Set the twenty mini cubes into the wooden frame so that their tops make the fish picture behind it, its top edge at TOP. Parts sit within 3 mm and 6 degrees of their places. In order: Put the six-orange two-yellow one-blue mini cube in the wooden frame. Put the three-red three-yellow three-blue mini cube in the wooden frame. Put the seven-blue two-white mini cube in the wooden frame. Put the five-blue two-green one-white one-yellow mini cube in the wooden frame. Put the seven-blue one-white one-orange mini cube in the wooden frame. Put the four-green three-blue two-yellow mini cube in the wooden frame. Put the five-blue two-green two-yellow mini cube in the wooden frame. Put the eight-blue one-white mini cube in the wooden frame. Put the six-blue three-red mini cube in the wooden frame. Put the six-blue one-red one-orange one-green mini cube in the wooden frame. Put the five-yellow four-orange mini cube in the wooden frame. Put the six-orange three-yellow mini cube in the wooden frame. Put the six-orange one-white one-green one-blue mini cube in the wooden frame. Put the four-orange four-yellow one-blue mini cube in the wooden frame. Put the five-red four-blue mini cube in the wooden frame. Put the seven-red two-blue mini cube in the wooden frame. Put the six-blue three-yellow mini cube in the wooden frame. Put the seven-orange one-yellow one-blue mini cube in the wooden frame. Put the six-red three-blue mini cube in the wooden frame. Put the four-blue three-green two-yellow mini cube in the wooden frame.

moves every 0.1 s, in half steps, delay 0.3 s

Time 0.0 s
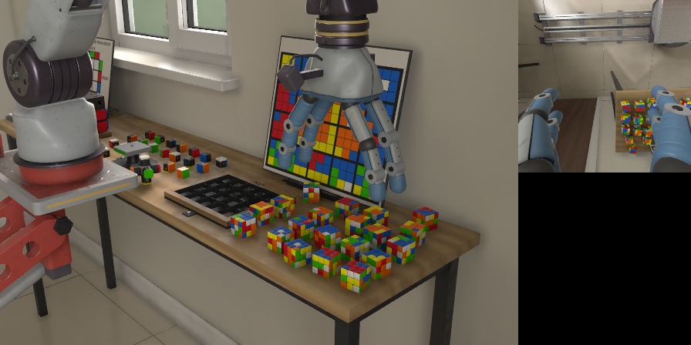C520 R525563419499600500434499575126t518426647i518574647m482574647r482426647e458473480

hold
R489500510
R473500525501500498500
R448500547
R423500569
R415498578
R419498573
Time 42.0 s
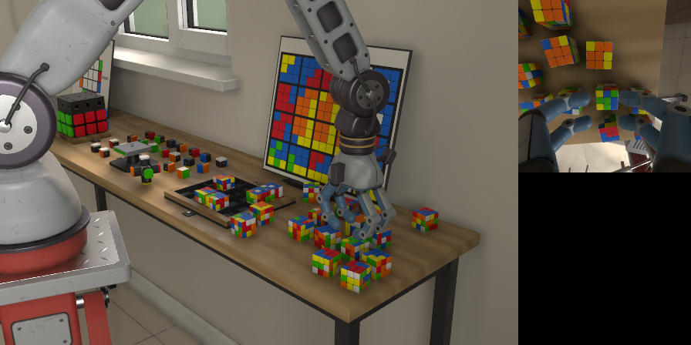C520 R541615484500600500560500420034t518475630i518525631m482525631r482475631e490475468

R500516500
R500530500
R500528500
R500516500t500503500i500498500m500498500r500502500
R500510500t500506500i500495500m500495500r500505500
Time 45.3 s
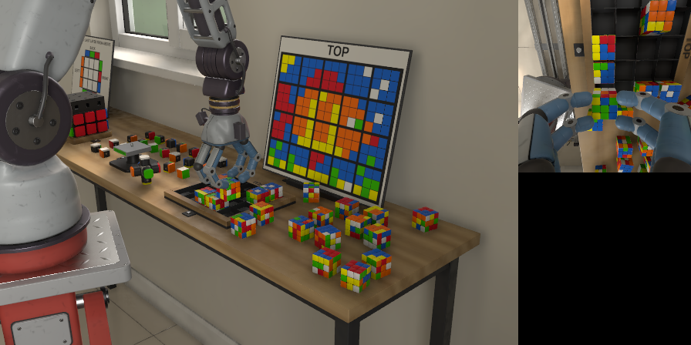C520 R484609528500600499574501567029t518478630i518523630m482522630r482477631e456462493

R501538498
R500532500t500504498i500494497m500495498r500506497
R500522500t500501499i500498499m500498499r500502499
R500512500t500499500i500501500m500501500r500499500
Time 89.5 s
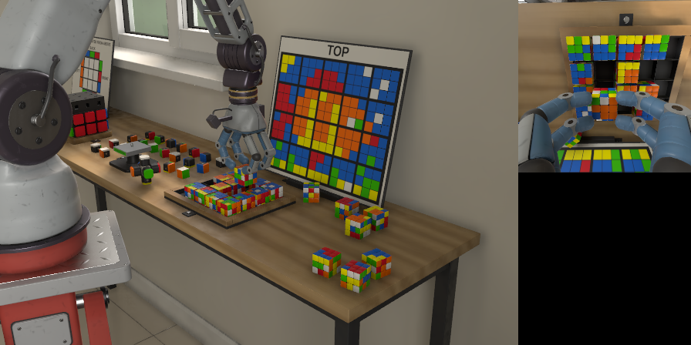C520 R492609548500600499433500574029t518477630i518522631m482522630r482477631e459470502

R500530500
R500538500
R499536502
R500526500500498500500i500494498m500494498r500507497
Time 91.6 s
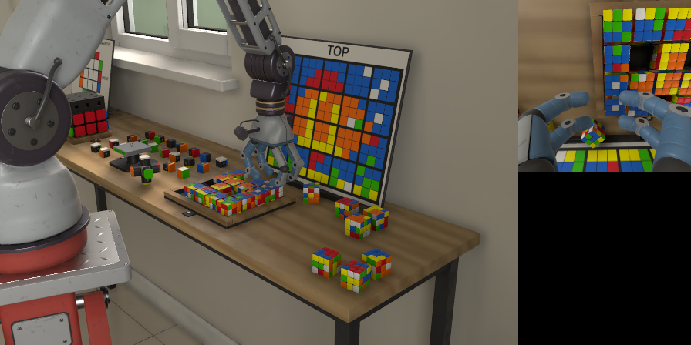C520 R509613540499600500434500575036t518474630i518526630m482526631r482474631e468474500

R609504444499504497500
R608508445499504497500
R601510451
R588510456500504500500
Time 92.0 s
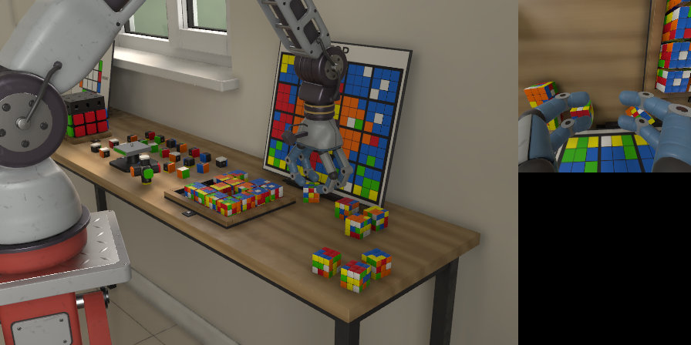C520 R529613530499600500436499577036t518474630i518526630m482526631r482474631e480478493

R566510466
R546508477
R522504490
R508500497
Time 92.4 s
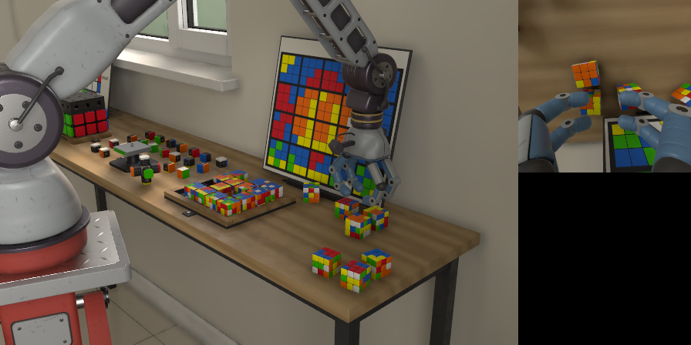C520 R552615518499600500438499579036t518474630i518526630m482526631r482474631e492486487

hold
hold
R499516502
R500530500
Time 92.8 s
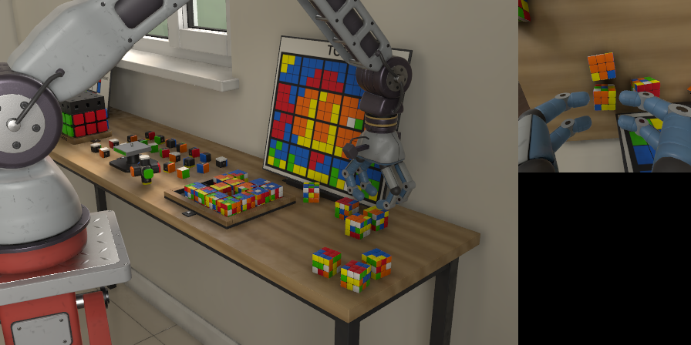C520 R557615516499600500438499579036t518474630i518526630m482526631r482474631e495489485

R500528500
R500516500t500502500i500498500m500498500r500502500
R500510500t500505500i500495500m500495500r500505500
Rt500505500
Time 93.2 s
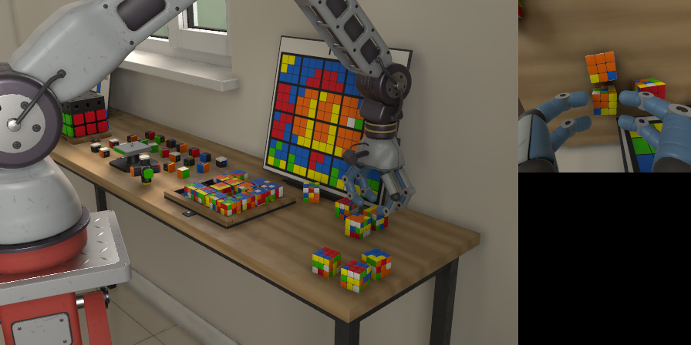C520 R557619516499600500438500579036t518474630i518526630m482526631r482474631e496490485

R500502500i500495500m500496500r500505500
R500500500t500499499i500499499m500499499r500501499
R500490500t500501499i500495498m500495498r500504498
R500478500t500503498i500492496m500492496r500508496
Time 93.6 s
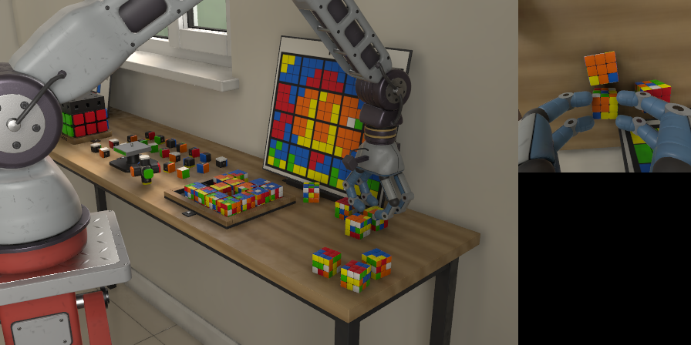C520 R557621516499600500438500579029t518478631i518523631m482522631r482478631e497492486

R500460500t500504498r500509496
R497452503500502500500
R483454508500516500500
R467466516500534500500
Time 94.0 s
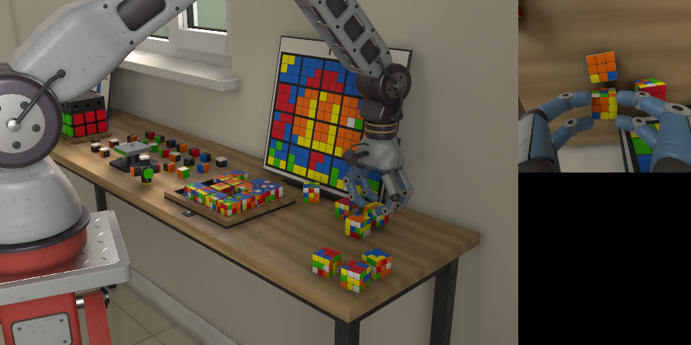C520 R557618516499600500438500579029t518477630i518522630m482522630r482478631e496490485

R447476525500554500500
R433486531500570500500
R424492538499580502500
R419494538499584502500
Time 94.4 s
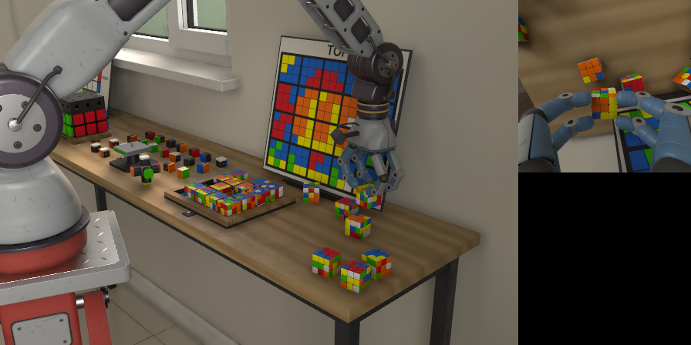C520 R552609519500600500453500588029t518477630i518522630m482522630r482478631e491484485

R417496539500586500500
R417496539500588500500
R417498539502588501500
R417498539502588501500
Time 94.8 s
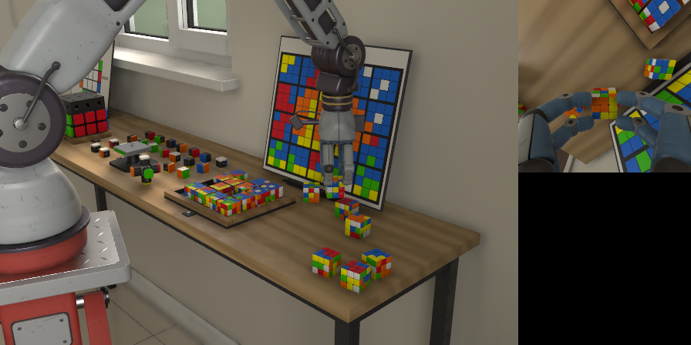C520 R535607526500600499510501599029t518477630i518522630m482522630r482478631e482477489

R418498540499588502500
R418500540499588502500
R417500539502588501500
R417500539502588501500
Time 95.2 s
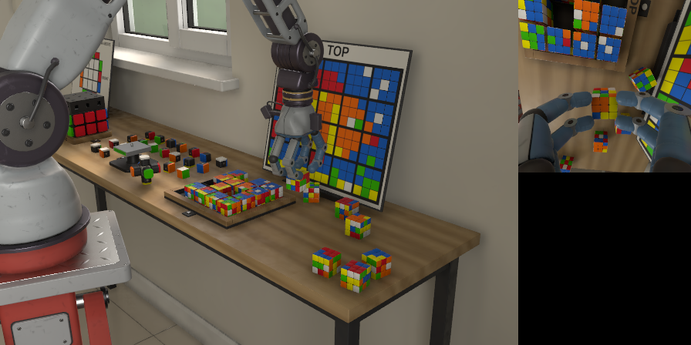C520 R517607535500600499568500573029t518477630i518522630m482522630r482478631e472472493

R417502539500586500500
R417504539500586500500
R417504539502588501500
R421504539502588501500
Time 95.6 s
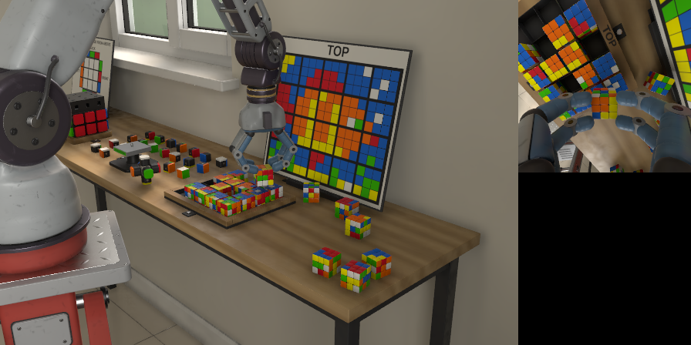C520 R500607543500600499599500517029t518477630i518522630m482522630r482478631e463470498

R425504536499580502500
R433506531499570502500
R447504525502554501500
R464502517502538501500
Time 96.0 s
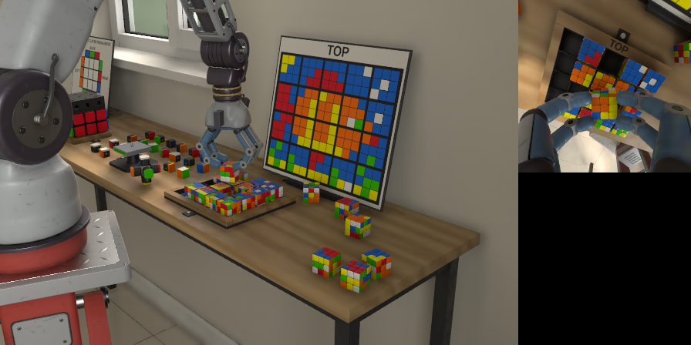C520 R482608552500600499589499455029t518477630i518522630m482522630r482478631e454468504

R483502508500520500500
hold
R500500500
hold
